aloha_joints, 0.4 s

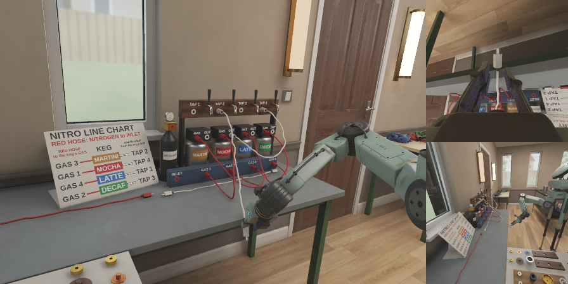R joints 30 101 -110 130 49 -88 -52, 691 135 752, 64 -19 -75, 34 94 5, 29. Torso joints 600. Base. Camera 18 704 1271, 83 -49 -25, -50 -87 5
[0.532, 1.764, -1.922, 2.270, 0.848, -1.544, -0.914, 0.24, 0.600, 0.000, 0.000, 0.000]

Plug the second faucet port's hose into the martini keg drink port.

[0.529, 1.718, -1.989, 2.195, 0.775, -1.485, -0.935, 0.24, 0.600, 0.000, 0.000, 0.000]
